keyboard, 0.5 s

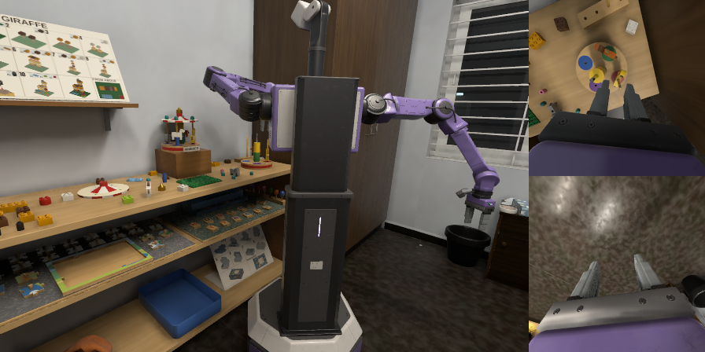R 925 468 1101, 0 100 0, -13 0 99, 60. L 9 121 1583, -6 98 20, 95 0 30, 28. Base. Camera 1120, 1 24 97, 100 -3 0

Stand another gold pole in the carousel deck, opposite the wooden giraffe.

L> a41 r6 w58 k10 q46 l12 x4
